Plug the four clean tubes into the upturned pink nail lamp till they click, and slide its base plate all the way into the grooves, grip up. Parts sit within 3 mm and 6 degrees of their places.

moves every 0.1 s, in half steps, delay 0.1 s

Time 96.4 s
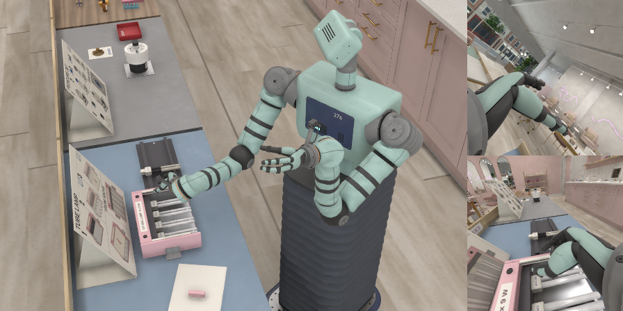C539 R426853635426565519525501597021t512516604i513563606m506537562e501838655 L515739536401488502499524597081t513510603i518411604m503411605e572823570

B524553514
B526557515
B527559516
B527561517
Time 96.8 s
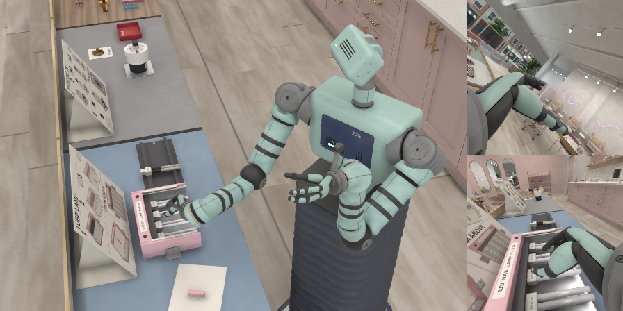C539 R437853604425565516521500598021t512516604i513563606m506537562e511838629 L530740509401488498495524597081t513510603i518411604m503411605e584823546

B527560516
B526559516
R503496503 B524555515
B522550513
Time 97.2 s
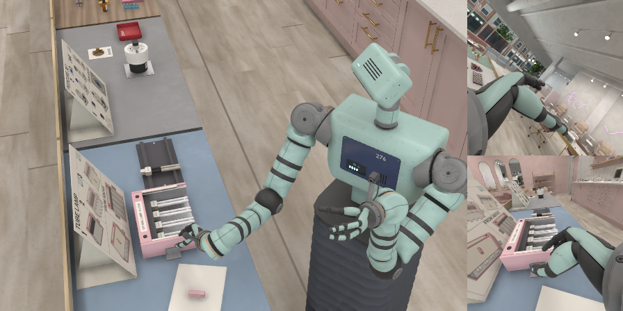C539 R451853570425564512516500599021t512516604i513563606m506537562e523838599 L549740479401488493490524597081t513510603i518411604m503411605e601823520

B520544512
B516536510
B512527508
B508518505
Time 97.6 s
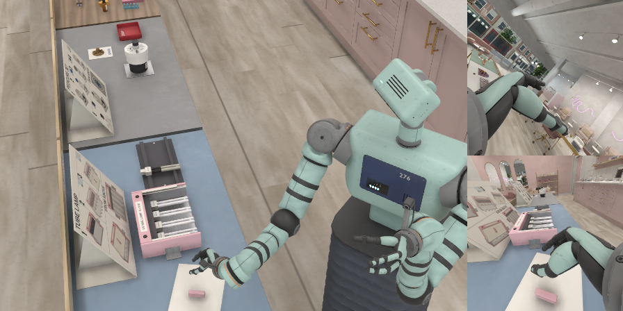C539 R464852543424564510512500599021t512516604i513563606m506537562e535839574 L566740456401488489487524596081t513510603i518411604m503411605e616823499

B504509502
hold
hold
hold
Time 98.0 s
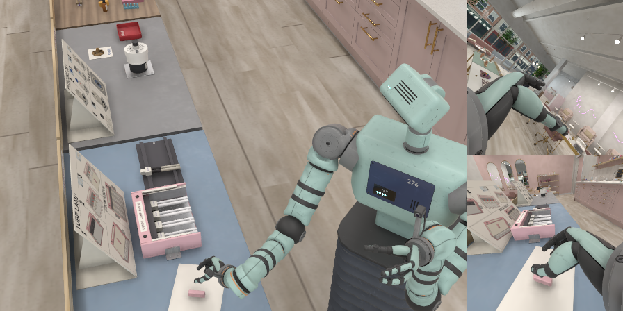C539 R466852539424564509512500599021t512516604i513563606m506537562e536839572 L568740453401488489486524596081t513510603i518411604m503411605e617823496

hold
hold
hold
hold
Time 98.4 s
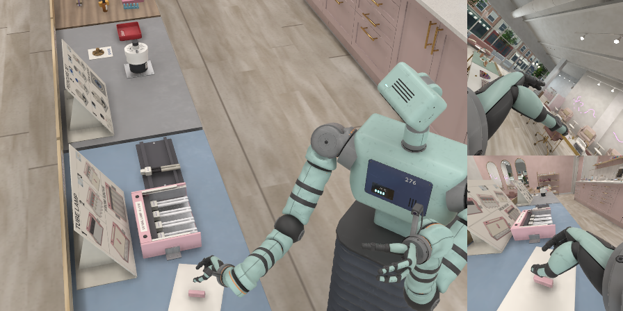C539 R465853539424565509512500599021t512516604i513563606m506537562e536838572 L567740454401488489486524596081t513510603i518411604m503411605e617823496

hold
hold
R510512503
R516530501
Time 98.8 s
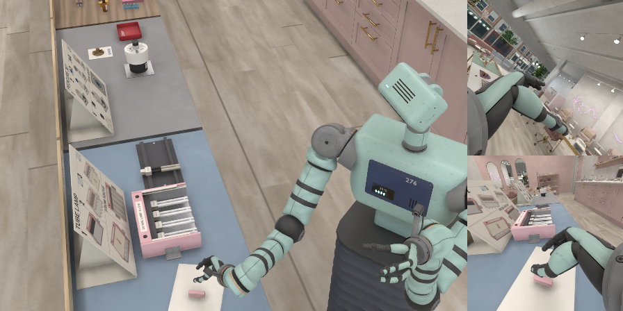C539 R465853539424565509512500599021t512516604i513563606m506537562e536838572 L567740454401488489486524596081t513510603i518411604m503411605e617823496

R523544499
R527552500
R525546501
R520534502
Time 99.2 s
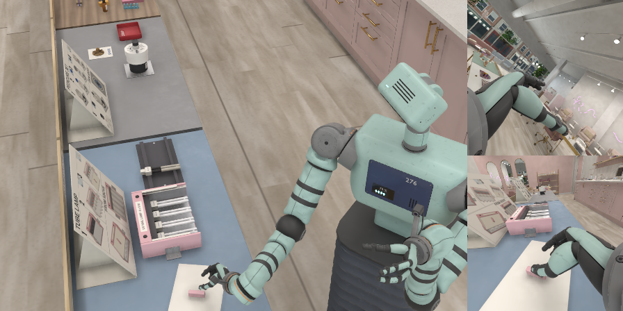C539 R470862539424564509512500599021t512516604i513563606m506537562e537840574 L567740453401488489486524596081t513510603i518411604m503411605e617823496

R512518502
hold
hold
hold
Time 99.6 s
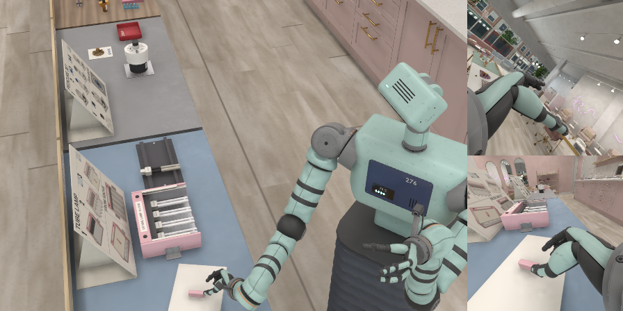C539 R472867539424564509512500599021t512516604i513563606m506537562e538841575 L567740454401488489486524596081t513510603i518411604m503411605e617823496

hold
R489508501500498500500t500501500i500498500
R477522501t501515497i501485497m500500499
R472526502t500502500i500497500m499500501
R474526503t501513498i501487497m499500500
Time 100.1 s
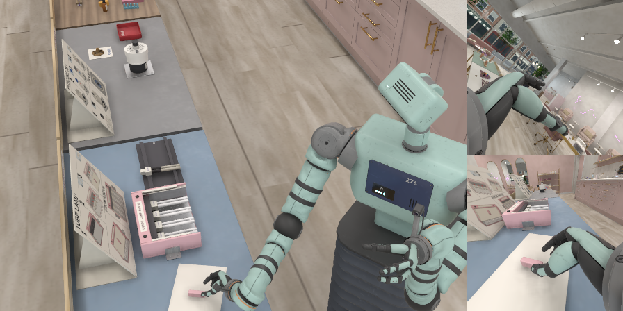C539 R469870539424564508511500599016t513519604i513559605m506537562e534840576 L568740454401488489486524596081t513510603i518411604m503411605e617823496

R482524503t500496501i500505501m500500501
R491520503t500496501
R498510501i499508501
hold
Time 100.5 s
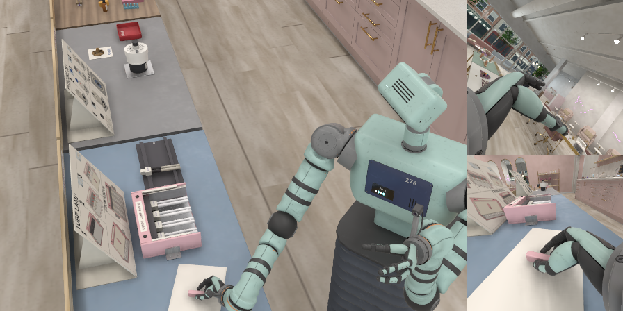C539 R465876540424564509511500599011t513522604i513556605m505537562e531837575 L567740454401488489486524596081t513510603i518411604m503411605e617823496

hold
hold
Rt500505500i500498500
Rt500507500i500496500
Ri500496500
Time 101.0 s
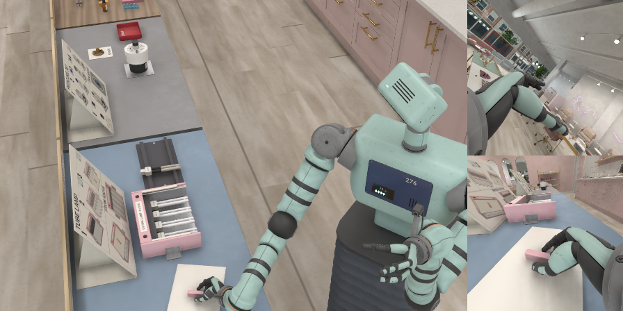C539 R465877539424565508511500599015t513520605i513560605m506537562e531837574 L567740454401488489486524596081t513510603i518411604m503411605e617823496

Rt500505500i500495500
Rt500505500i500495500
Rt500505500i500495500
Rt500500499i501495500
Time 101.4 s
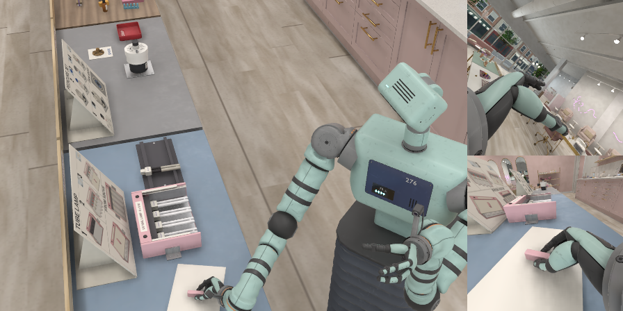C539 R465877539424565508511500599006t513527605i513554605m506537562e531837574 L567740454401488489486524596081t513510603i518411604m503411605e617823496

Rt500501500i500499500
Rt500506498i501495498m500500499
Rt501511497i501492497m500500497
R502492501t501511496i501492497
R502476501t501510497m500500497
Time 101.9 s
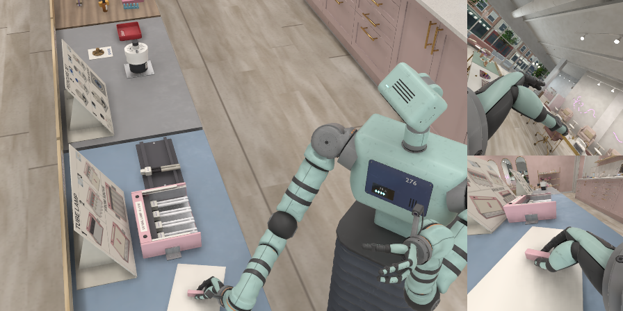C539 R465877539424565508511500599002t513529604i513552605m506537561e531837574 L567740454401488489486524596081t513510603i518411604m503411605e617823496

R502456501m500500497e506504502
R504434501i501491497e518508495
R503416503m500500497e522506490
R503410505501500502500
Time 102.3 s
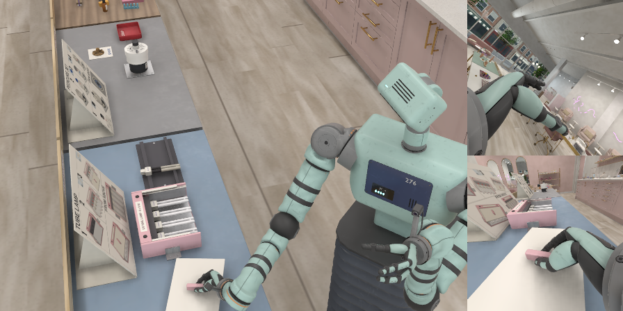C539 R465866539424565508511501599002t512530604i513552605m506537557e533838575 L567740454401488489486524596081t513510603i518411604m503411605e617823496

R504412514501498502500
R508438544502496501500m500500498
R508466578500492500500
R509484595500490500500
